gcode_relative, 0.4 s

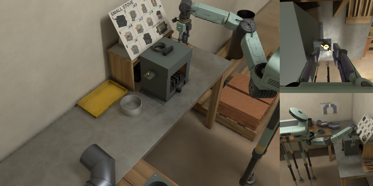R 797 -131 260, 0 0 -100, -4 -100 0, 40. Base. Camera 20 1135 1266, 48 -52 -71, -76 -65 -4

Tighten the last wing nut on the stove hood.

G91 G1 X-0.1 Y-1.4 Z0.5 A0.3 B0.3 C51.3 S39.7
